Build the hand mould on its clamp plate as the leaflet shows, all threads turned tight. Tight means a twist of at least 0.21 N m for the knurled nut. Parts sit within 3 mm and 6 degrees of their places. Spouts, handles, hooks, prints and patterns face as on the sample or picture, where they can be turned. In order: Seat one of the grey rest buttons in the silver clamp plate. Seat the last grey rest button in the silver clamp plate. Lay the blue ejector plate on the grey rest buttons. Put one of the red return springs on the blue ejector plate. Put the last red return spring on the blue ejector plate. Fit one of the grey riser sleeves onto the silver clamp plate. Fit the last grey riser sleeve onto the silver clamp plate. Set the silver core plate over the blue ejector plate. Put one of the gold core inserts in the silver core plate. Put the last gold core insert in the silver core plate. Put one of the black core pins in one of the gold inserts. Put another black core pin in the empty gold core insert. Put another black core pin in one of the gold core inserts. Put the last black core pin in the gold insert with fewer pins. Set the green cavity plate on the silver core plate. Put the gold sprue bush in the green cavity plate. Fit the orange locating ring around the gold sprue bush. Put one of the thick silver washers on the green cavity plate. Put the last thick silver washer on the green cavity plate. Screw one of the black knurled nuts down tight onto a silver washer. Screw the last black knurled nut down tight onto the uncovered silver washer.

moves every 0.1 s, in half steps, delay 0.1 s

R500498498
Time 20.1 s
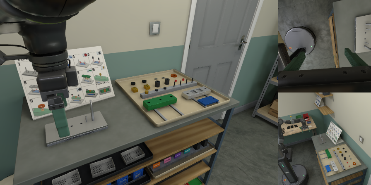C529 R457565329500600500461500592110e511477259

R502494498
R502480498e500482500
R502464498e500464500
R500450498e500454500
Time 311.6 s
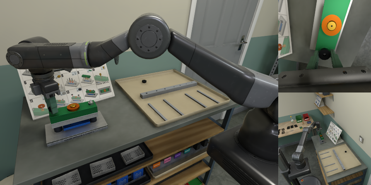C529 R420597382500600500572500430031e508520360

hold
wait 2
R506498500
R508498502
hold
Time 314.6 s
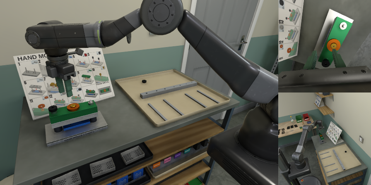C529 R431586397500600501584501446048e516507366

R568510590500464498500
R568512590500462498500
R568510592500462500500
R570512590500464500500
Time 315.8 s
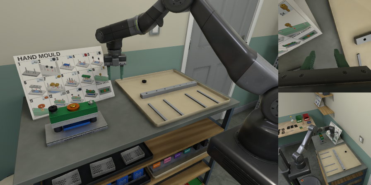C529 R473595456500600500597500524052e534496397

R568512590500464500500
R568512590500464500500
R568512590502464500500
R568510592502462500500
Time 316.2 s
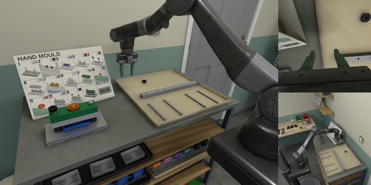C529 R487598475500600499587501549052e539499409

R568512592500462500500
R568512592500464500500
R568514590500464500500
R566518586502464500500
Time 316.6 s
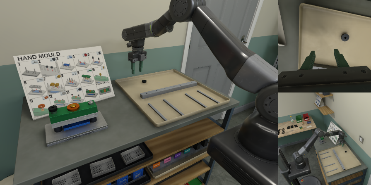C529 R501601495500600499570501571052e545505421

R556542572502470500500
R544562556502476500500
R524562532500486500500
R510544512
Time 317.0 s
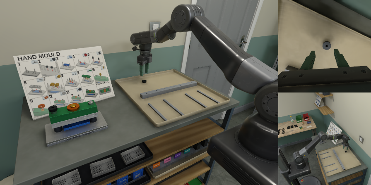C529 R512611510500600500554501584052e549516431

R502522500
hold
hold
hold
hold
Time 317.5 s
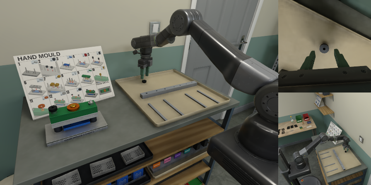C529 R512615510500600500554501584052e549520433

hold
R500498498
hold
R500498498
R500498498
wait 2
R502504498500510500500
R502508498500520498500
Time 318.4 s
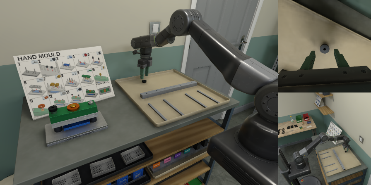C529 R512616510500600500554501584052e549520433

R500512498502526498500
R500514498502528500500
R502524498500524500500
R502532498500516500500
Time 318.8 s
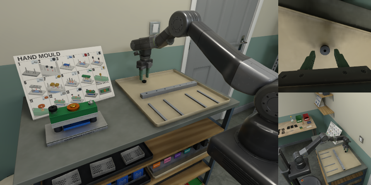C529 R512619510500600500569500572052e548521434

R502530498500508500500
R502520498
R502510498
hold
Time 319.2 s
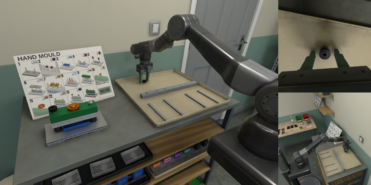C529 R512625510501600500573500568052e547525435

hold
R502498498500500500460
R502498498500500500460
R502498498500500500460
hold
R500498500500500500465
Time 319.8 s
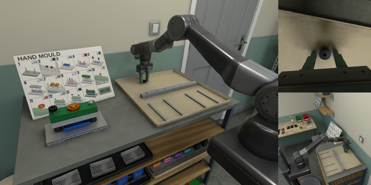C529 R512625510501600500573500568035e547525435

hold
R502498498
hold
hold
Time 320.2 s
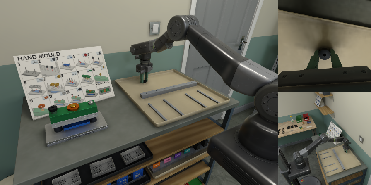C529 R512625510501600500573500568030e547525435

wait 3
R502482498
R500462498
R494432488500494500500
R488414474500488500500
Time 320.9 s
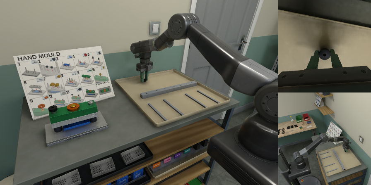C529 R512621510501600500573500568030e548523434

R476418450500478500500
R466438432500470500500
R458460422500464500500
R458474420500462500500
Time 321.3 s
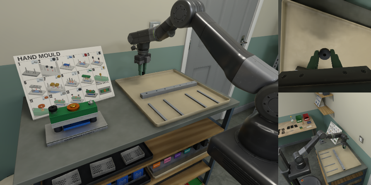C529 R507606501501600500562499579030e547510426

R460482420500462500500
R460482420500462500500
R460482420498462500500
R458482420498462502500
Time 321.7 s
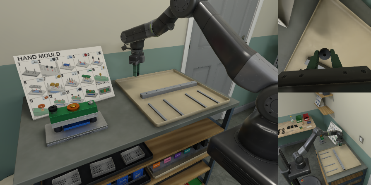C529 R498601484501600501538499593030e544501415

R458482420500464502500
R460482420500464500500
R460482420500462500500
R460482420500462500500
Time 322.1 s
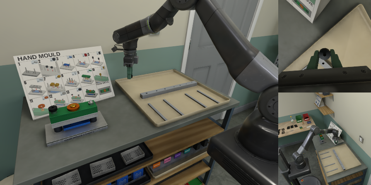C529 R488598467500600501511499599030e541494405

R460480420500462500500
R460482420498464500500
R460482420498464500500
R460482420500462502500
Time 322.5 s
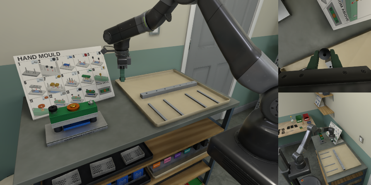C529 R479595450500600500483500599030e539490395

R460482420500462502500
R460482420500462500500
R460482422500462500500
R460482420500464500500
